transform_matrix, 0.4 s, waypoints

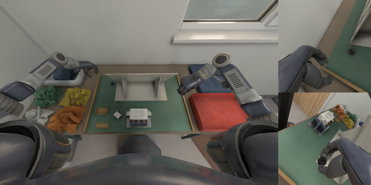R 414 -286 970, 1 -1 -100, -24 97 -1, 19, tips 15 31 124, 24 65 125, 6 63 125, -10 42 56, -22 41 51. L 599 351 941, 2 -3 -100, -79 61 -3, 36, tips 15 -21 124, 24 -72 125, 6 -72 125, -10 -41 66, -22 -39 59. Base. Head 0 58. Camera 103 0 1473, 53 0 -85, 0 -100 0
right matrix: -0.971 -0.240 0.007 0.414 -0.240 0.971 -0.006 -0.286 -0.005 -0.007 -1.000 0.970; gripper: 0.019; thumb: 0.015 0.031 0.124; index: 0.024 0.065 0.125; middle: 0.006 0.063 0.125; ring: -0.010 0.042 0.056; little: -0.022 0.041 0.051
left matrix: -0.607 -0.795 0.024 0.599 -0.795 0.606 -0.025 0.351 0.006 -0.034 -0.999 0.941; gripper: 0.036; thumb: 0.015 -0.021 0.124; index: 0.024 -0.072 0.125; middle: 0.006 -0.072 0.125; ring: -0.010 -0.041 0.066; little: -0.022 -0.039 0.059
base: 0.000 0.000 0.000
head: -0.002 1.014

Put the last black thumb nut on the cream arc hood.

right matrix: -0.748 -0.664 0.001 0.346 -0.664 0.748 -0.002 -0.195 0.001 -0.003 -1.000 0.975; gripper: 0.004; thumb: 0.016 0.040 0.122; index: 0.023 0.060 0.123; middle: 0.006 0.059 0.123; little: -0.021 0.041 0.052
left matrix: -0.519 -0.854 0.041 0.602 -0.855 0.519 -0.026 0.264 0.001 -0.048 -0.999 0.878; gripper: 0.035; ring: -0.010 -0.041 0.065; little: -0.021 -0.039 0.059
